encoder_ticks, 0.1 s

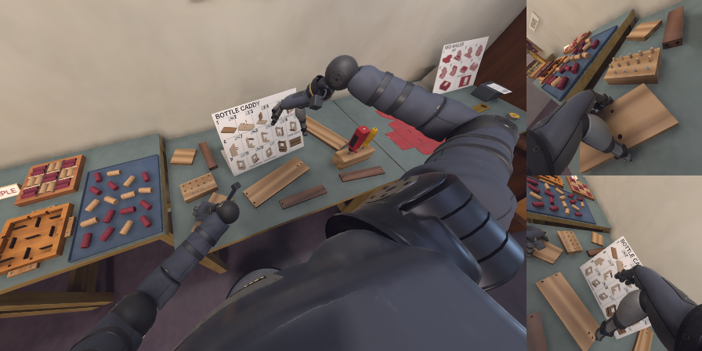R joints 16 80 -11 116 84 -62 -1, 471 -361 316, 0 0 -100, 88 48 0, 96, tips 15 -12 123, 21 106 124, 4 106 125, -13 107 122, -28 104 102. L joints 27 4 -71 83 -14 -97 107, 460 -5 20, 10 -3 -99, -77 -63 -6, 96, tips 14 8 124, 21 -103 125, 4 -102 125, -12 -103 121, -27 -95 106. Torso joints 821. Base. Head -31 56. Camera 111 -37 721, 48 -29 -83, -52 -85 0
2230,2954,1922,3366,3000,1342,2038,96,15,-12,123,21,106,124,4,106,125,-13,107,122,-28,104,102,2353,2094,1245,2994,1894,949,3261,96,14,8,124,21,-103,125,4,-102,125,-12,-103,121,-27,-95,106,821,0,0,2048,1690,2682

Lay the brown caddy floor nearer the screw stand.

2229,2955,1922,3367,3001,1342,2038,96,15,-12,123,21,106,124,4,106,125,-13,107,122,-28,104,102,2352,2094,1244,2992,1892,952,3262,81,13,-33,126,20,-81,129,4,-85,125,-12,-96,123,-27,-95,107,821,0,0,2048,1690,2682
